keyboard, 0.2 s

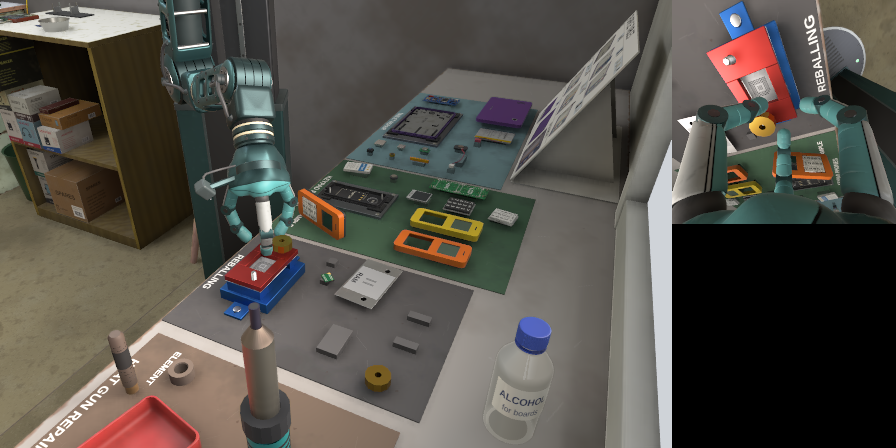R -116 451 685, 1 100 0, -24 0 97, 44, tips 0 -30 152, 26 15 152, -27 15 152. Base. Camera 518, 0 53 85, 100 0 0

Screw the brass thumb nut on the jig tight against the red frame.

> a1 r1
